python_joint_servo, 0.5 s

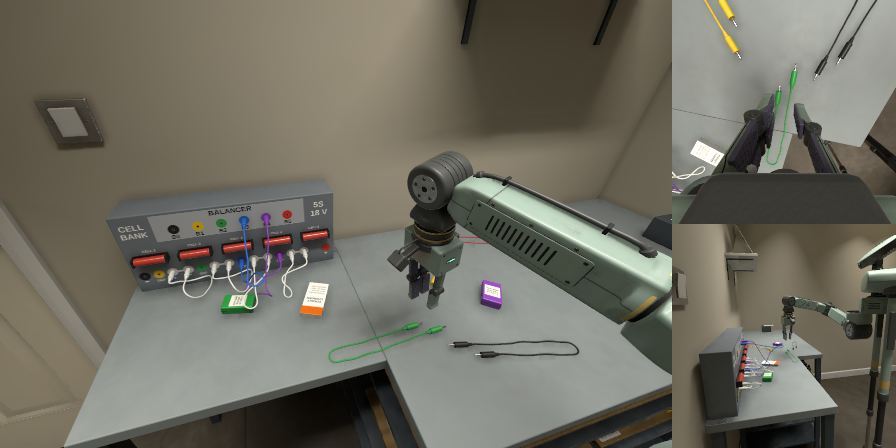R joints 62 105 -72 113 103 -101 100, 668 -39 115, 9 -8 -99, -72 -69 -1, 26. Torso joints 567. Base. Camera 242 24 519, 82 23 -53, 27 -96 0
arm.servo_j([1.081, 1.825, -1.265, 1.977, 1.806, -1.756, 1.750])
arm.gripper.move(0.026)
torso.move(0.567)
base.move(0.000, 0.000, 0.000)

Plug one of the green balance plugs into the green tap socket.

arm.servo_j([1.124, 1.759, -1.339, 1.980, 1.750, -1.727, 1.812])
arm.gripper.move(0.038)
